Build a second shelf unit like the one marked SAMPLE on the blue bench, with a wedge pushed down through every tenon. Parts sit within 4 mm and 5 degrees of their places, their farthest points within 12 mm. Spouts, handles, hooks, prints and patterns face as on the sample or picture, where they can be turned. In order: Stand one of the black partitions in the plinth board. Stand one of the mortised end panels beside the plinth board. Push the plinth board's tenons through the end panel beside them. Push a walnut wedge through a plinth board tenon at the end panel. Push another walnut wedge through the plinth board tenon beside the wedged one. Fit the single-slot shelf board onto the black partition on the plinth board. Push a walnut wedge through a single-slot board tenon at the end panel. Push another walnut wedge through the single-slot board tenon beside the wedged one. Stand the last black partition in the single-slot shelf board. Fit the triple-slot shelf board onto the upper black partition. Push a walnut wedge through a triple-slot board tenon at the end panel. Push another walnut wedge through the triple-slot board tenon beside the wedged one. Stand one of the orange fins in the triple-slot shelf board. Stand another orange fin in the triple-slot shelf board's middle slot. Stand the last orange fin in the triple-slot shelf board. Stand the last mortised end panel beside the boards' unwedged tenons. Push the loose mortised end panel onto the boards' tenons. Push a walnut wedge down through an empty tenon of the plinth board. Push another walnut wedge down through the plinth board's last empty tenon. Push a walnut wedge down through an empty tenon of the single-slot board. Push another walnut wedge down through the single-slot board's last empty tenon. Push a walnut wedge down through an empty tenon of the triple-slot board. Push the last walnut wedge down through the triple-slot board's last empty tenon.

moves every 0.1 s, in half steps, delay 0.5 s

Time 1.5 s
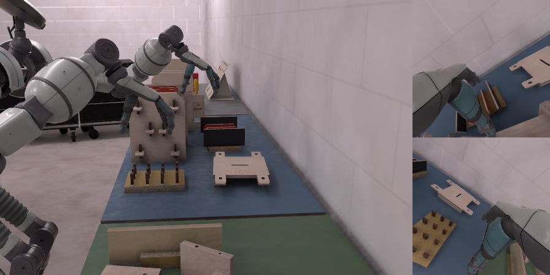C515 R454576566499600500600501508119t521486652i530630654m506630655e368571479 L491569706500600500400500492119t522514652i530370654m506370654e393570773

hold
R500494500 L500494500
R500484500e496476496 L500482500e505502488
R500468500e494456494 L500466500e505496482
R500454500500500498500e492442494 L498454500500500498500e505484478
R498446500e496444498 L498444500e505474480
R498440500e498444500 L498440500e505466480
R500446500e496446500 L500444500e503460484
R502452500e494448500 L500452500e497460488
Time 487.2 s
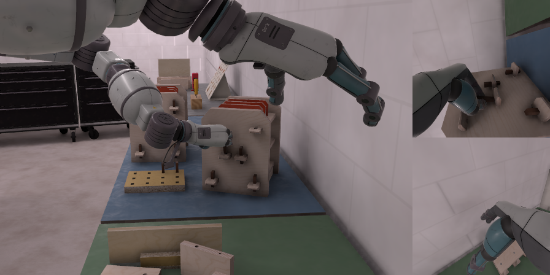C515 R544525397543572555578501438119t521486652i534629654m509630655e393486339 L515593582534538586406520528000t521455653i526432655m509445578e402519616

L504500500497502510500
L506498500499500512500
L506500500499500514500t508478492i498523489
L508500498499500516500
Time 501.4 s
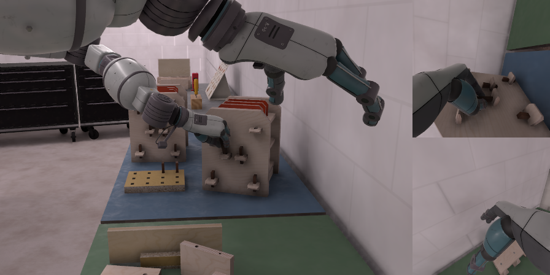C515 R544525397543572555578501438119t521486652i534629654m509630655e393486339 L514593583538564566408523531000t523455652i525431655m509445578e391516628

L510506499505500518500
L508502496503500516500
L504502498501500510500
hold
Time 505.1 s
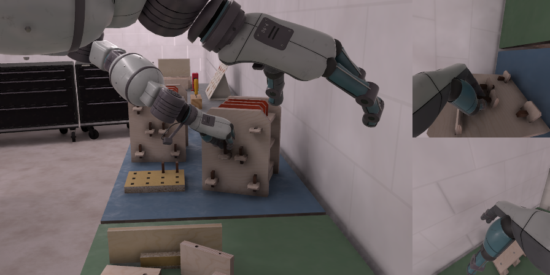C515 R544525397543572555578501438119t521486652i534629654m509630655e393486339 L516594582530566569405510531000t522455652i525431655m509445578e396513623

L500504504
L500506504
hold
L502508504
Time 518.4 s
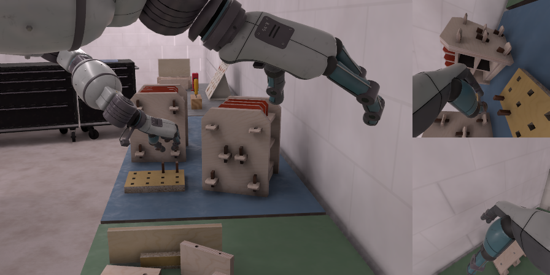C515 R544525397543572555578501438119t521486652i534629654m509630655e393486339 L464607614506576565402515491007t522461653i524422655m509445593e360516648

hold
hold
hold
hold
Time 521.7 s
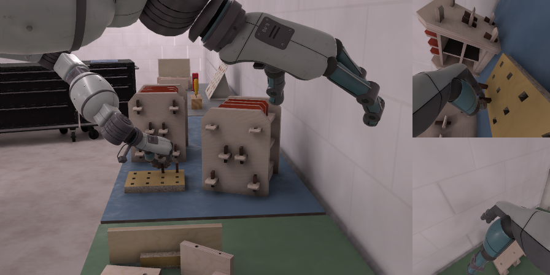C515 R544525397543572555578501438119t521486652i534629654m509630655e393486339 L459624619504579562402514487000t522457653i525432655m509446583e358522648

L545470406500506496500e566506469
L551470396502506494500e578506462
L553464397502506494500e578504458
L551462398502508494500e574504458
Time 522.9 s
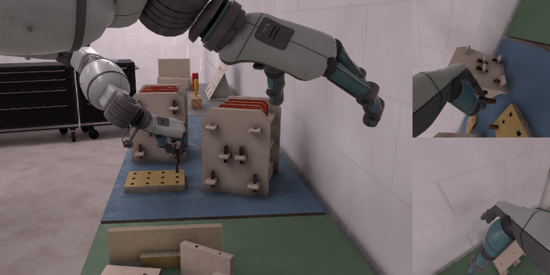C515 R544525397543572555578501437119t521486652i534629654m509630655e393486339 L478597581515577561402522497000t521456653i526432655m509444579e381518635

L594438507501514488500t503485495e514478491
L606454509501514488500e521486483
L614466510501514488500e527492475
L616480510501512490500e534498470
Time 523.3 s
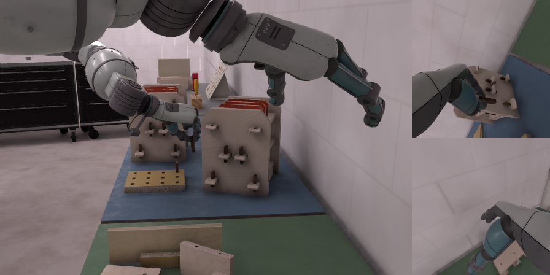C515 R544525397543572555578501437119t521486652i534629654m509630655e393486339 L491582569527575561405529506000t521456653i526432655m509444579e389513630

L608488512500510492500e534504468
L593496515500510492500e530506469
L567502519
L539506524500504496500
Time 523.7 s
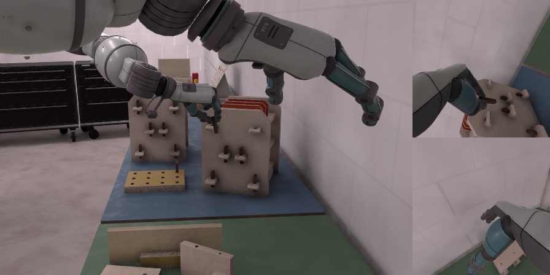C515 R544525397543572555578501437119t521486652i534629654m509630655e393486339 L509568569539571558408537515000t522456653i526432655m509444579e392508628

L515508523
L503504514t504485495
hold
hold
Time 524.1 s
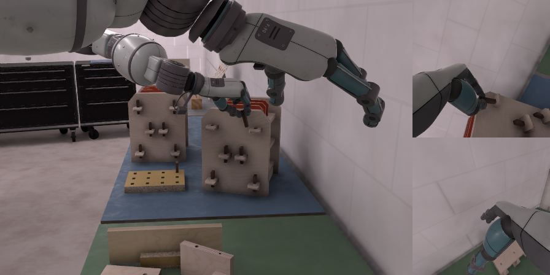C515 R544525397543572555578501437119t521486652i534629654m509630655e393486339 L531564571546569556412542522000t522456653i526432655m509444579e398507622

hold
hold
hold
L500504502498496500500t504484495
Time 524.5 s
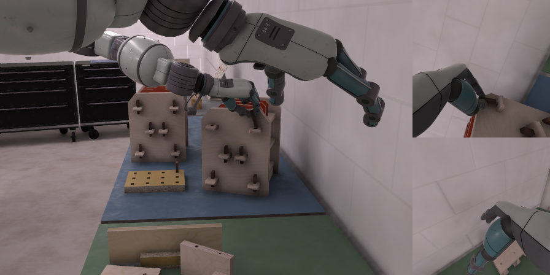C515 R544525397543572555578501438119t521486652i534629654m509630655e393486339 L537565575548568555413543523000t522456653i526432655m509444579e399508621

L500506504498494498500i501516494
L500508504498494498500
L500508502
L500506500
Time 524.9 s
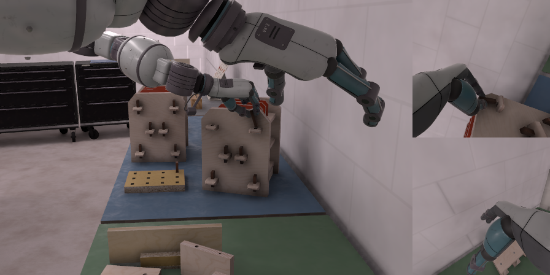C515 R544525397543572555578501438119t521486652i534629654m509630655e393486339 L537565575549568555413543523000t522456653i526432655m509444579e399509621

L498506500
L496504502
L492504502500500502500
L494502502502500504500
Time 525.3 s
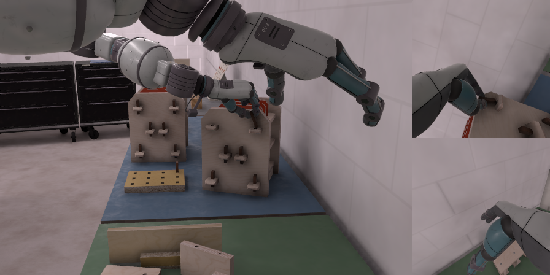C515 R544525397543572555578501438119t521486652i534629654m509630655e393486339 L537566576547568556413544520000t522456653i525432655m509444579e399510620

L498502500502500508500
L508500498505500516500
L514500495507500524500e525468475
L518500493509500528500
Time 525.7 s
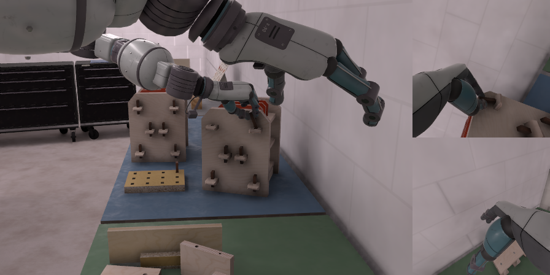C515 R544525397543572555578501438119t521486652i534629654m509630655e393486339 L536567576547568556413544520000t522456653i525432655m509444579e399510620

L518504493507500528500
L518508495507500526500
L516512497505500522500
L514516499503500516500
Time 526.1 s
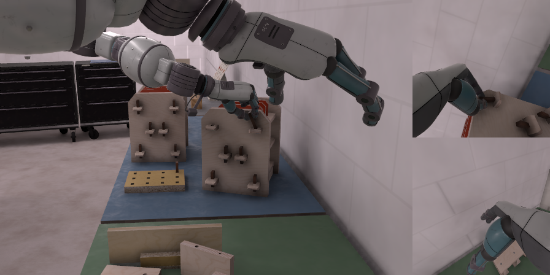C515 R544525397543572555578501437119t521486652i534629654m509630655e393486339 L536568576542570558409537521000t523456653i525432655m509444579e400509620

L510510503
L502502502
L500498504
L500496504
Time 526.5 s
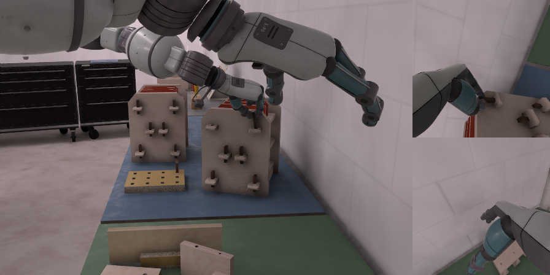C515 R543525397543572555578501437119t521486652i534629654m509630655e393486339 L539568575529573562404518523000t523456653i525432655m509444579e406503613

Lt502484495
hold
hold
hold
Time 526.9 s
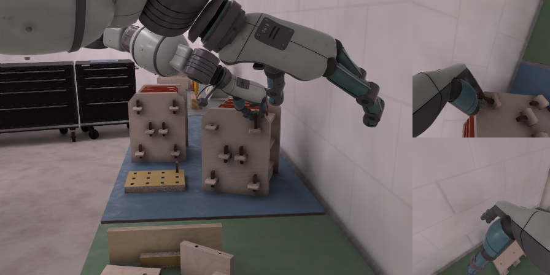C515 R544525397543572555578501438119t521486652i534629654m509630655e393486339 L540568574525574562404513523000t523456653i525432655m509444579e408502610

hold
L500500504494506504500
L502498508486510507500t501484495
L501496512482514509500e481488523
L500496508482514507500e483488521
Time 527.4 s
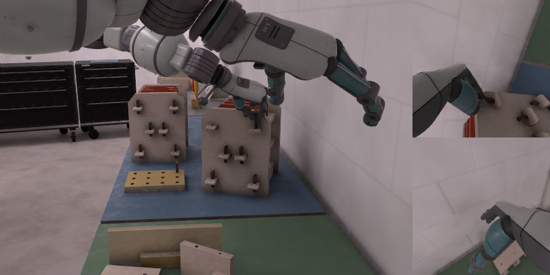C515 R544525397543572555578501438119t521486652i534629654m509630655e393486339 L540568575525574562404514523000t523456653i525432655m509444579e408502610

L498498506488510505500
Lt500485495i503516494
L502502502
hold
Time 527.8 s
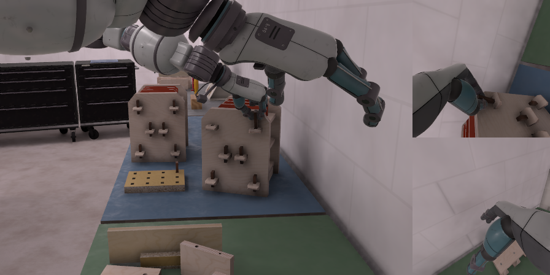C515 R544525397543572555578501438119t521486652i534629654m509630655e393486339 L540568575525577558404512525000t523456653i525432655m509444579e407501612

hold
L498502500504500500500
L496502496508500498500
L496504494512500499500
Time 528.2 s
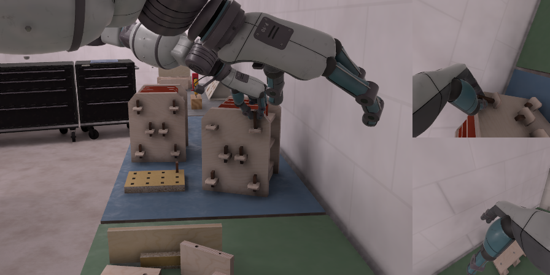C515 R544525397543572555578501437119t521486652i534629654m509630655e393486339 L540568576526583550406511531000t524456653i525432655m509444579e405500615

L498504494510500499500
L500502496506500500500
hold
hold
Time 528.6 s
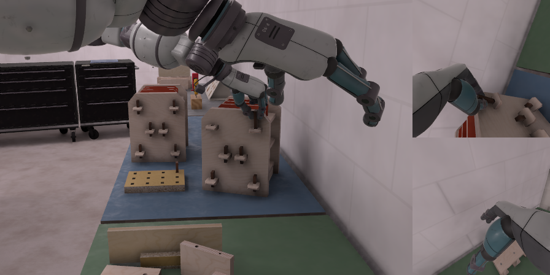C515 R544525397543572555578501438119t521486652i534629654m509630655e393486339 L540568576526583550406511531000t524455653i525432655m509444579e405500615

hold
L500500500500498498500
L500500498500496496500
L502502498498496496500
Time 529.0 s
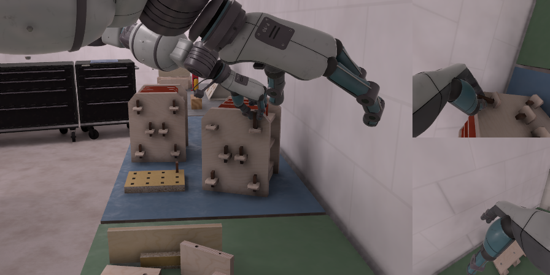C515 R544525397543572555578501438119t521486652i534629654m509630655e393486339 L539568575526579555406509532000t522455653i525432655m509444579e406500614

hold
L502502502500498498500
hold
hold
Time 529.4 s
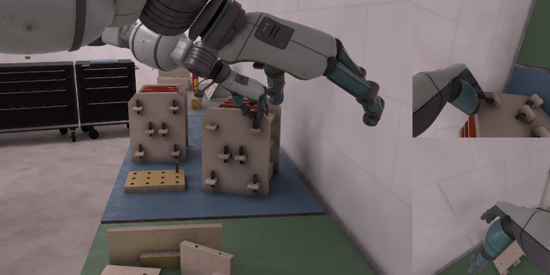C515 R544525397543572555578501438119t521486652i534629654m509630655e393486339 L539568575526579555405509531000t522455653i525432655m509444579e406500614

L500500500500500498500
L500502500
L500504500498500498500
L500504500498500498500
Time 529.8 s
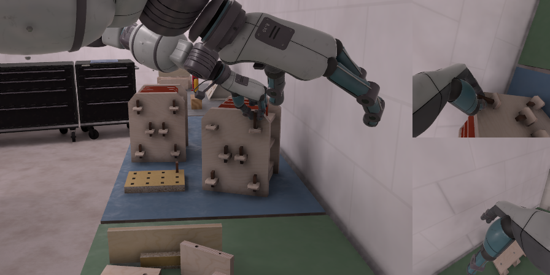C515 R544525397543572555578501438119t521486652i534629654m509630655e393486339 L540568575527579556405512529000t522455653i525432655m509444579e406501613

L498506502498500498500
hold
hold
hold
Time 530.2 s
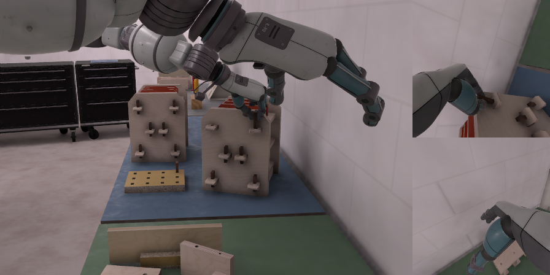C515 R544525397543572555578501438119t521486652i534629654m509630655e393486339 L540568575527578556405513529000t522455653i525432655m509444579e406501614

L500502500
L500498500
L500496500
L500496500
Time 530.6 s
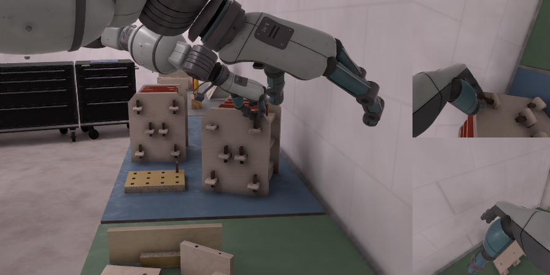C515 R544525397543572555578501438119t521486652i534629654m509630655e393486339 L540568575529579555405514529000t521455653i525432655m509444579e405502614

hold
hold
hold
L500500500
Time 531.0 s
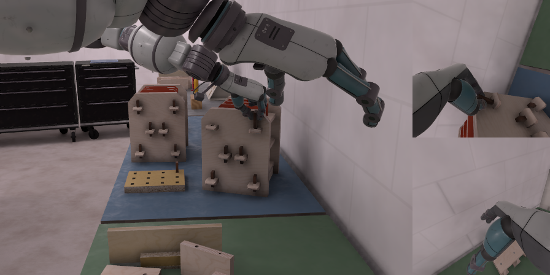C515 R544525397543572555578501438119t521486652i534629654m509630655e393486339 L540568575528579555405514529000t521455653i525432655m509444579e405502614

hold
L500500500498500500500
L500498500494498498500
L500498502490496497500
L500498502490496499500
L502500502492496500500
hold
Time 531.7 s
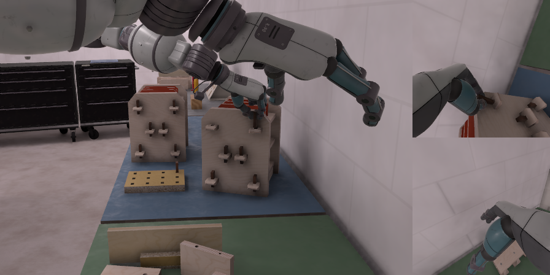C515 R544525397543572555578501438119t521486652i534629654m509630655e393486339 L540568575528579555405514529000t521455653i525432655m509444579e405501614

hold
hold
hold
L498500502
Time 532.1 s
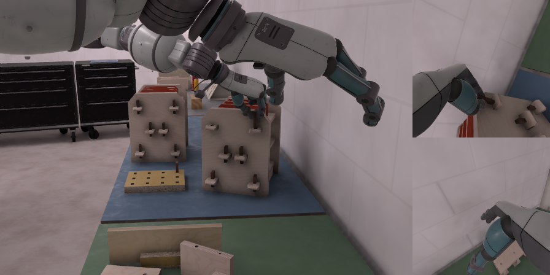C515 R544525397543572555578501438119t521486652i534629654m509630655e393486339 L540568575528581551405516526000t521455653i525432655m509444579e404502615

L498502502
L498502500500500498500
L500504500
L500504500
L500504502
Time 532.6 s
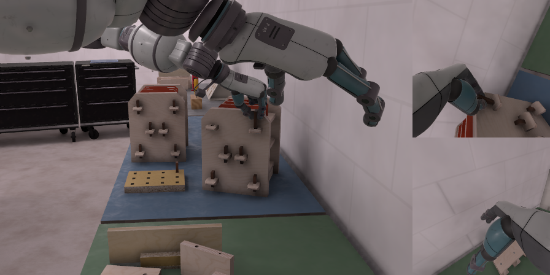C515 R544525397543572555578501438119t521486652i534629654m509630655e393486339 L540568575528582550405517525000t521455653i525432655m509444579e404502615

L500504500498500500500
L500506500
hold
L500508502
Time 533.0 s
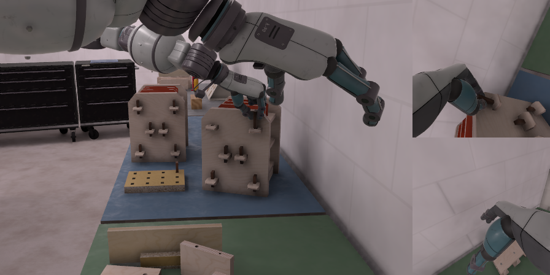C515 R544525397543572555578501438119t521486652i534629654m509630655e393486339 L539568575528582550405518525000t521455653i525432655m509444579e404503616

hold
Lt504486495i502516494
hold
hold
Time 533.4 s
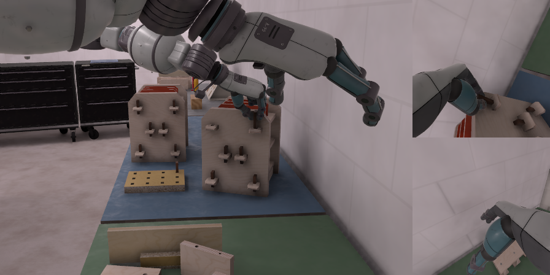C515 R544525397543572555578501438119t521486652i534629654m509630655e393486339 L540568575529582549405518524000t521455653i525432655m509444579e404503616

L500502502
L500498502
Le500490500
L502496500
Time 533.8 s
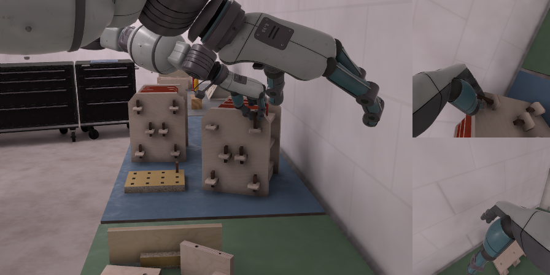C515 R544525397543572555578501438119t521486652i534629654m509630655e393486339 L540568575529582549405519525000t521455652i525432655m509444579e404503616

hold
hold
L502502500
L502502500
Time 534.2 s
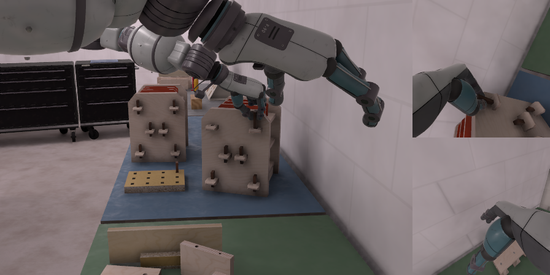C515 R544525397543572555578501438119t521486652i534629654m509630655e393486339 L539568575529582549405518524000t521455652i525432655m509444579e404503616

hold
hold
hold
L500502500
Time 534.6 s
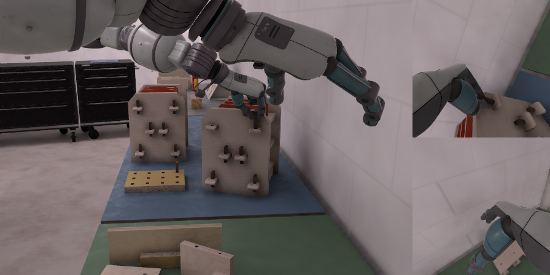C515 R544525397543572555578501438119t521486652i534629654m509630655e393486339 L540568575528582549405518524000t522456652i525432655m509444579e404502616

L500504500
hold
L500504500
hold
L500506500
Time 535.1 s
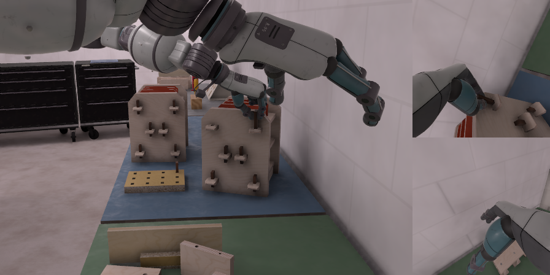C515 R544525397543572555578501438119t521486652i534629654m509630655e393486339 L540568575528582549405518524000t522456652i525432655m509444579e404502616

L500508500
L500510500
hold
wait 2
L502504502
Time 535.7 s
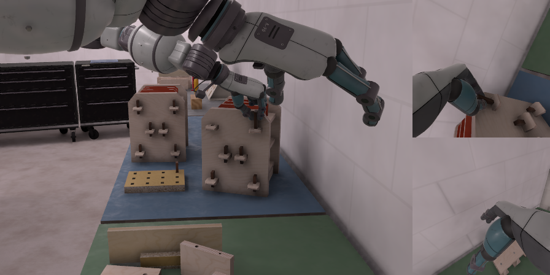C515 R544525397543572555578501438119t521486652i534629654m509630655e393486339 L540568575529582549405518524000t522455652i525432655m509444579e404502616

L500502502
L500500502
L500498500
L500498500
hold
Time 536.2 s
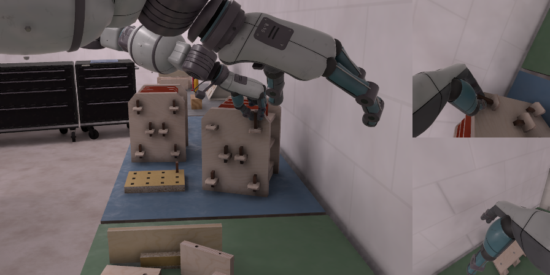C515 R544525397543572555578501438119t521486652i534629654m509630655e393486339 L540569575529582549405519524000t521455652i525432655m509444579e404503615

hold
L500498500
hold
hold
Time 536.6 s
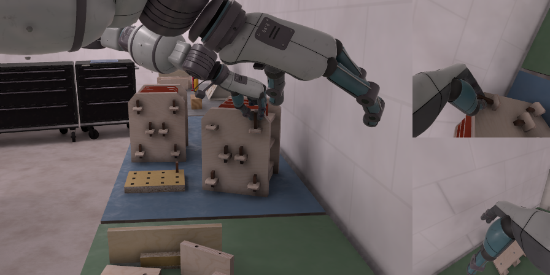C515 R544525397543572555578501438119t521486652i534629654m509630655e393486339 L540568575528582549405518524000t522455652i525432655m509444579e404503616

L500496500
hold
hold
L498502500
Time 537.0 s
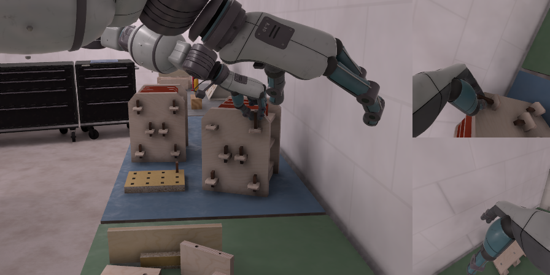C515 R544525397543572555578501438119t521486652i534629654m509630655e393486339 L540568575528582549405518524000t522456652i525432655m509444579e404502616

hold
L500500500
hold
L500502500
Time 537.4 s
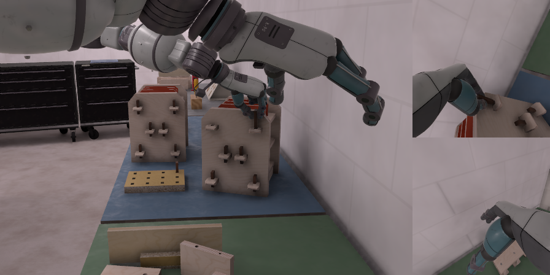C515 R544525397543572555578501438119t521486652i534629654m509630655e393486339 L540567575529582549405518524000t522456652i525432655m509444579e404502616

L498504502
hold
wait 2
L500502500
L498502500
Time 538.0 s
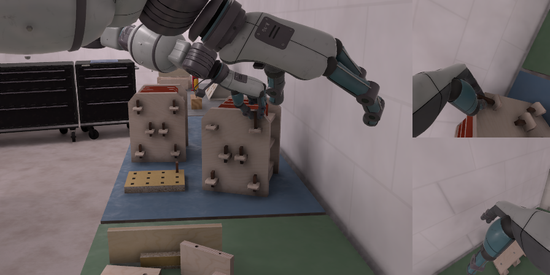C515 R544525397543572555578501438119t521486652i534629654m509630655e393486339 L540568575528582549405518524000t522456652i525432655m509444579e404502616

hold
hold
hold
hold
L500502500t503484495i503517494
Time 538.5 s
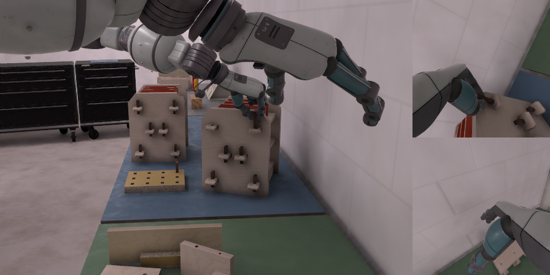C515 R544525397543572555578501438119t521486652i534629654m509630655e393486339 L539568575528582549405518524000t522456652i525432655m509444579e404502616

L500504500
L500506500
L500508502
L500510502
L502512502
L502514502
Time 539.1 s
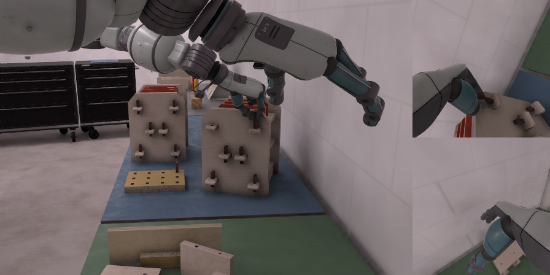C515 R544525397543572555578501438119t521486652i534629654m509630655e393486339 L539568575528582549405518524000t522456652i525432655m509444579e404503616

hold
L500514502
hold
hold
